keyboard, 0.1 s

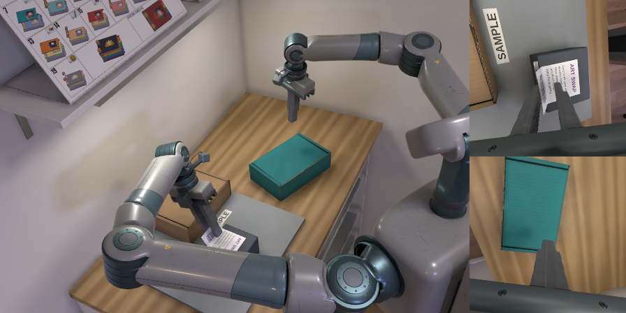R 100 968 1285, -5 100 5, -63 -8 77, 0. L -158 1043 890, 29 94 -18, 80 -34 -49, 24. Base. Camera 1161, -6 66 75, 100 9 0

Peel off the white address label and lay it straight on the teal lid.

L> x24
